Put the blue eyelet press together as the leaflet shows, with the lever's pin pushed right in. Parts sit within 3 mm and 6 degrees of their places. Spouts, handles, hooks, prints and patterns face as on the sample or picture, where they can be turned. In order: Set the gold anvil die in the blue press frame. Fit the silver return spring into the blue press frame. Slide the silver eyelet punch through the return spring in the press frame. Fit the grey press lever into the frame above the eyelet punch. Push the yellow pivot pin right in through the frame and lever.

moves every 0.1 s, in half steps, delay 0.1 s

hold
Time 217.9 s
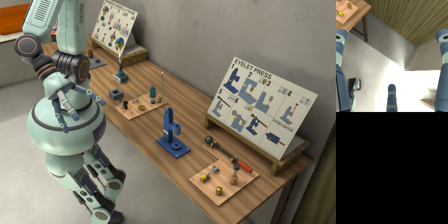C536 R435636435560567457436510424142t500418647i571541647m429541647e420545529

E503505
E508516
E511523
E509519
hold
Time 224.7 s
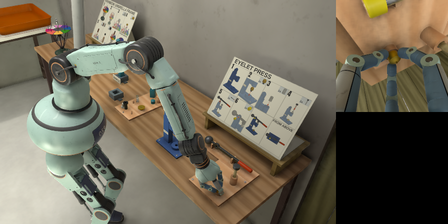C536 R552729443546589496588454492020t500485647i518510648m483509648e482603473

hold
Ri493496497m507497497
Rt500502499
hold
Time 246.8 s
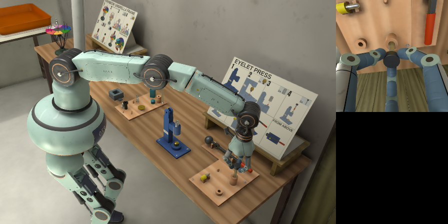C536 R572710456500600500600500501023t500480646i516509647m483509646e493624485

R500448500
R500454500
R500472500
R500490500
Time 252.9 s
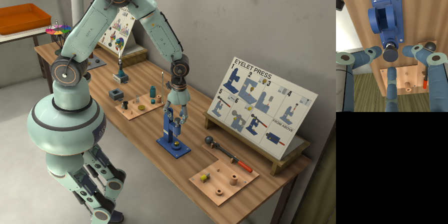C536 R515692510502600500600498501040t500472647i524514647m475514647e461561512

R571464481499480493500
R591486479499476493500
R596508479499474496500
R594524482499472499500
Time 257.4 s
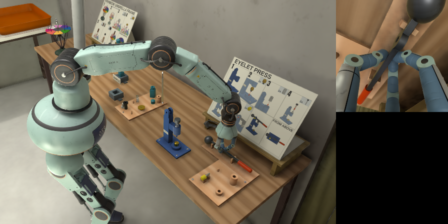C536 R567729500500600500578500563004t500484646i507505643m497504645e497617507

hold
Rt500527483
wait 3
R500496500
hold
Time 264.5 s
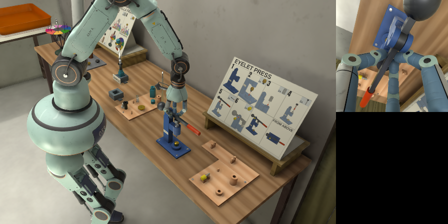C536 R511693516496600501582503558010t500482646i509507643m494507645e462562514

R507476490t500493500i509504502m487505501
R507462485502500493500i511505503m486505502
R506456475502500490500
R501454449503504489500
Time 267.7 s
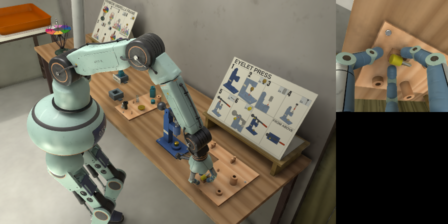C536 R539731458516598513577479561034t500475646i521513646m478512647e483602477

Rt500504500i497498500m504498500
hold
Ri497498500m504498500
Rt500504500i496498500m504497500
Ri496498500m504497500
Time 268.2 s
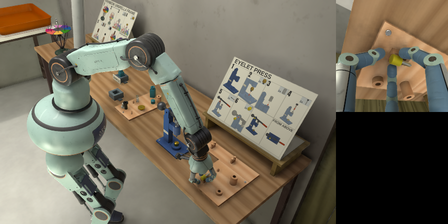C536 R539731458516598513577479561026t500479646i519511646m482511647e483602477

Rt500504500i496498500m504497500
Rt500504501i499499500m501500500
Rt500504501i501500500
Rt500504500
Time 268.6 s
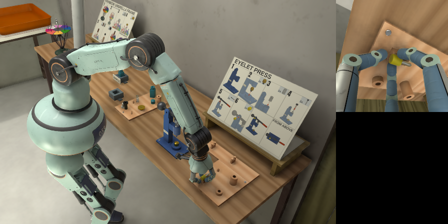C536 R539731458516598513577479561019t500483646i516509647m484508647e483602477

Rt500506500
Rt500505500
Rt500505500
Rt500506500
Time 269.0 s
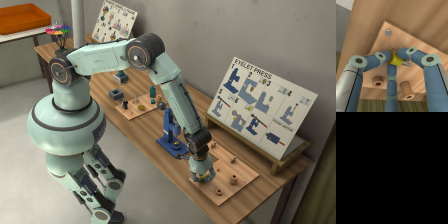C536 R539731458516598513577479561016t500489647i517510647m484509647e483602477

Rt500502499i499499499m502499499
Rt500502498i495497498m506497498
hold
Rt500502499i495498499
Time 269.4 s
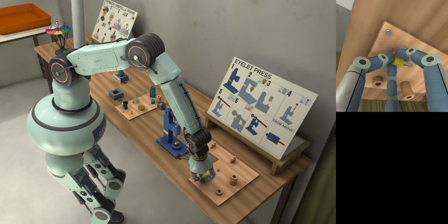C536 R539731458516598513577479561012t500493646i516509646m485508647e483602477

hold
hold
hold
R500496500
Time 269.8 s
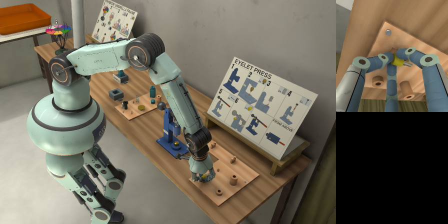C536 R539731458516598513577479561011t500494646i516508647m485508647e483602477

R500490500
R500482500m505498498
R500476500i495498498
R500472500
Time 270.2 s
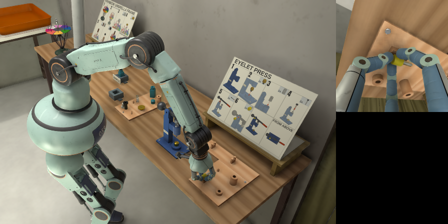C536 R539729458516598513577479561011t500494646i516508647m486508647e483600477

R501474499
R500486500
hold
hold
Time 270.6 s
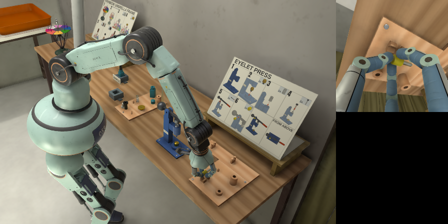C536 R539724458516598513577479561011t500494646i516508647m486508647e481597478

hold
R490492510
R477484522501502501500
R461476538503504503500
R450470549504506504500
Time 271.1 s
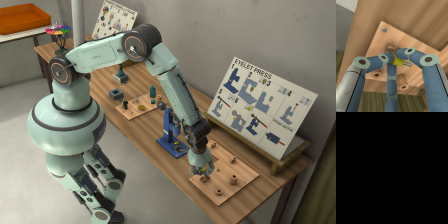C536 R537722460516598513577479560011t500494646i516508647m486508647e480594479

R441462557504506504500
R434458564503504506500
R430458568501504504500
R430458568501504504500i494498497m506498497
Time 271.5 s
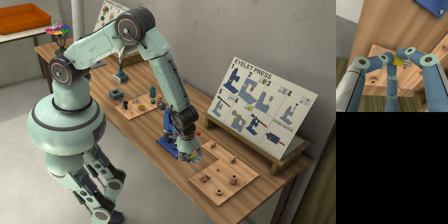C536 R524715472514598514580480557011t500494646i516508647m486508647e474581485

R431458567t500502499m506497497
R431456567500502503500
R431458567
R430458568500500500500m506498497
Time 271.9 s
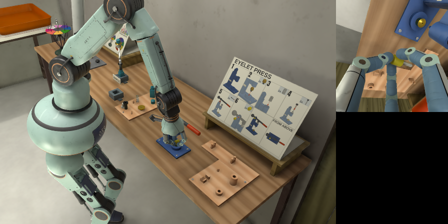C536 R509706487513598514582481555010t500494646i515508646m486507647e465568494

R430458568499498499500
R433458565499496499500i495498498m505499498
R447464560499494499500t500501499
R465472556499494496500
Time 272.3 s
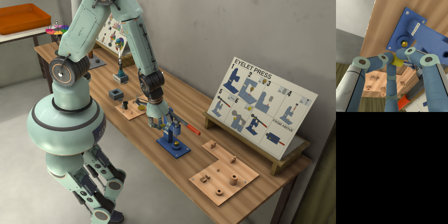C536 R494697501514598513581481556010t500494646i515508646m486507646e452556504

R489484544499494496500
R508494528499494496500i495499498
R513498513
hold
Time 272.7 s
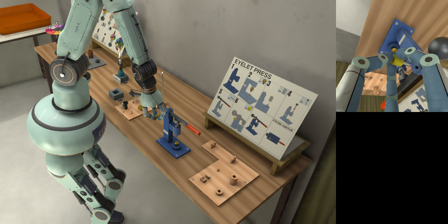C536 R490693511517598512578479560010t500493645i515508646m486507646e446552509

hold
R500500500
Rt500502499i494498497m506499498
R503502503t500503499m507498498
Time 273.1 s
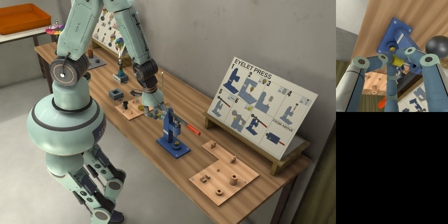C536 R491692511517598512577479560010t500493645i515508646m486507646e446552509

R507502504499498501500i493497497m507498497
R508502506
R510500507499500501500
R511500509
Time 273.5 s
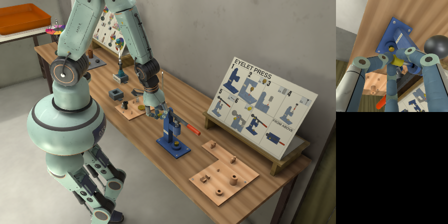C536 R492693512516598511577480561010t500494646i515507646m486507646e447553510

R514498512
R515498513i493498497
R517498514t500505498m508499497
Rt500507496i492500497
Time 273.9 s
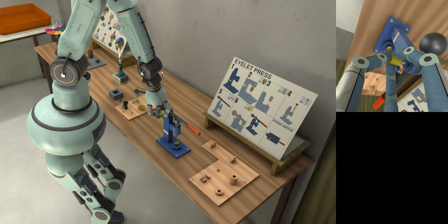C536 R494693514516598511577481560011t500490647i515505645m486505646e448553511

R511498506t500510495i492499497
R508498503i493499497
hold
Rt500511495
R511498506
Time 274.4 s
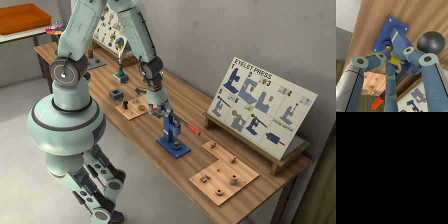C536 R495693515516598511577481560011t500489648i515505645m486505646e448553511

R514496509
R515496510
R515498510i494500498m507500498
hold
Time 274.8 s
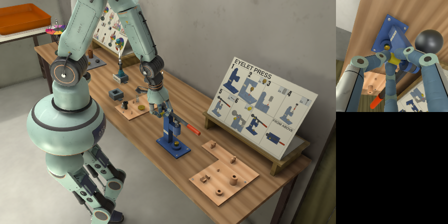C536 R496692516516598511577481560011t500489648i515505645m486505646e449554511

hold
R507498504
hold
Rt500512494i495500498m506500498
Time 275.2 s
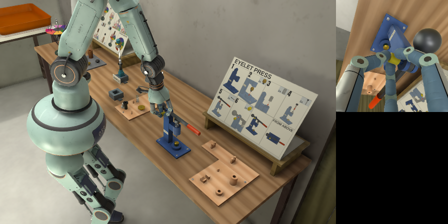C536 R497692516516598511577481560011t500489648i515505645m486505646e449554512

R511498506
R513496507
R514498509
R515498510
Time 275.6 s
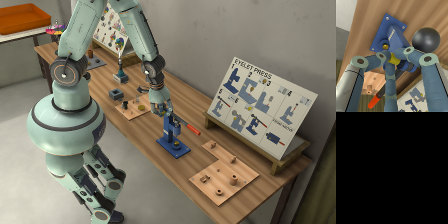C536 R498692517516598511577481560012t500489648i515505645m486505646e449554512

R515498510
R513498510
R511498509i496499499
R508498506
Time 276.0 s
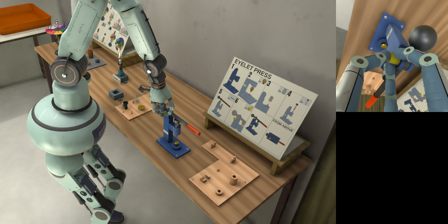C536 R499692518516598511577481560012t500489648i515505645m486504646e450554512

R501502499
R494506494
R492506494m505498498
R493504496t500507496i496499498m504497498
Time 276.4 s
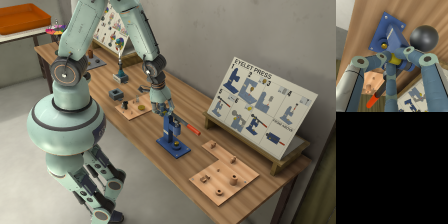C536 R498692517516598511577481560010t500491647i515505646m486506646e449554512

R497500497t500499500i499499499m502499499
Rt500494502i501500500m500501500
Rt500492502i503501500m498502500
Rt500492501i504503500m496503500
